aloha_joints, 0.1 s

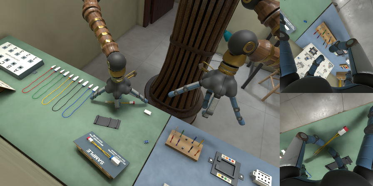R joints 36 86 -107 94 84 -73 32, 702 -151 813, 0 0 -100, 88 47 0, 23, tips 0 -22 163, 146 0 157, 0 21 162, -146 0 158. L joints 57 74 -78 122 64 -98 66, 674 253 1013, 34 0 -94, -93 -15 -34, 30, tips 0 25 163, 146 0 158, 0 -25 163, -143 0 160. Torso joints 293. Base. Camera 1151 198 1577, -57 -29 -77, -51 86 6
[0.991, 1.286, -1.355, 2.125, 1.118, -1.718, 1.154, 0.15, 0.000, 0.025, 0.163, 0.146, 0.000, 0.158, 0.000, -0.025, 0.163, -0.143, 0.000, 0.160, 0.628, 1.494, -1.875, 1.644, 1.465, -1.271, 0.550, 0.12, 0.000, -0.022, 0.163, 0.146, 0.000, 0.157, 0.000, 0.021, 0.162, -0.146, 0.000, 0.158, 0.293, 0.000, 0.000, 0.000]

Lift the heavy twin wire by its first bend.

[0.991, 1.286, -1.355, 2.125, 1.118, -1.717, 1.154, 0.16, 0.000, 0.025, 0.163, 0.146, 0.000, 0.157, 0.000, -0.026, 0.163, -0.147, 0.000, 0.156, 0.626, 1.478, -1.883, 1.635, 1.450, -1.264, 0.560, 0.12, 0.000, -0.022, 0.162, 0.146, 0.000, 0.157, 0.000, 0.022, 0.163, -0.146, 0.000, 0.157, 0.293, 0.000, 0.000, 0.000]
